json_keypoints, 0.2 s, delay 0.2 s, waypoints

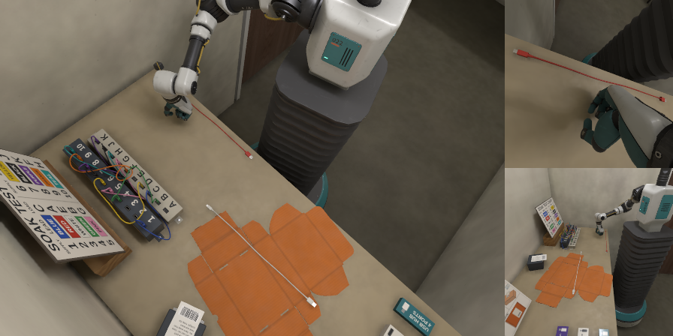R 251 -467 846, 37 -25 -89, -70 55 -45, 3, tips 18 34 106, 18 60 108, 6 44 74, -10 40 66, -22 40 59. Base. Camera 819 22 2041, -40 -10 -91, -46 88 11
{"arm": {"points": [207.4, -436.5, 953.6, 259.6, -473.4, 851.4, 243.2, -460.5, 841.0], "thumb": [17.5, 33.6, 106.4], "index": [18.2, 60.3, 107.8], "middle": [6.2, 43.7, 74.3], "ring": [-9.6, 40.5, 66.2], "little": [-21.7, 39.6, 59.1]}, "base": [0.0, 0.0, 0.000]}

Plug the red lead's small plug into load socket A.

{"arm": {"points": [161.1, -486.1, 967.6, 190.7, -524.1, 857.0, 169.9, -514.4, 850.7], "thumb": [17.6, 33.2, 106.4], "index": [18.3, 59.5, 108.1], "middle": [5.7, 43.4, 74.2], "ring": [-9.6, 40.5, 66.3], "little": [-21.3, 39.5, 59.4]}, "base": [-0.1, -0.6, 0.000]}
